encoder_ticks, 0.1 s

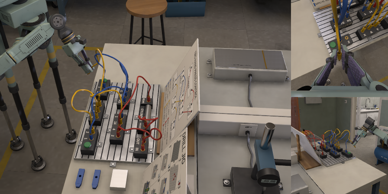R joints 74 93 -50 140 -86 94 58, 602 -1 131, 55 12 -83, 18 -98 -2, 12. Torso joints 575. Base. Camera 1672 -865 1199, -48 56 -68, 77 64 -2
2884,3100,1479,3646,1074,3121,2704,12,575,0,0,2048

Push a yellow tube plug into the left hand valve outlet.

2965,2933,1506,3629,1076,3061,2363,0,575,0,0,2048
